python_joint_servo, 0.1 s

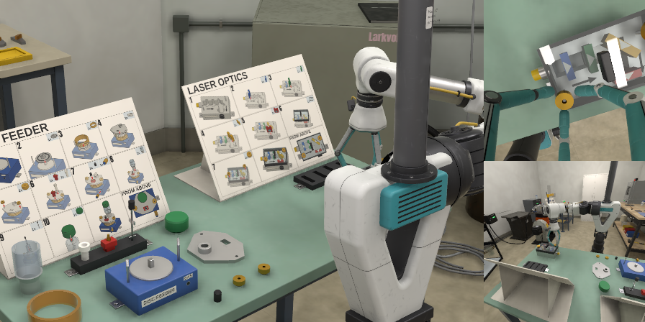R joints 71 80 -55 135 95 -102 -170, 424 -358 87, 0 0 -100, -72 -70 1, 34, tips 0 -23 199, 20 12 199, -20 12 199. Torso joints 292. Base. Camera -759 923 946, 72 -55 -42, -61 -79 1
arm.servo_j([1.240, 1.391, -0.959, 2.351, 1.659, -1.776, -2.965])
arm.gripper.move(0.034)
arm.move_thumb(0.000, -0.023, 0.199)
arm.move_index(0.020, 0.012, 0.199)
arm.move_middle(-0.020, 0.012, 0.199)
torso.move(0.292)
base.move(0.000, 0.000, 0.000)

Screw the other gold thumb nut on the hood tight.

arm.servo_j([1.202, 1.388, -0.918, 2.353, 1.656, -1.783, -2.987])
arm.move_thumb(0.000, -0.022, 0.199)
arm.move_index(0.020, 0.011, 0.199)
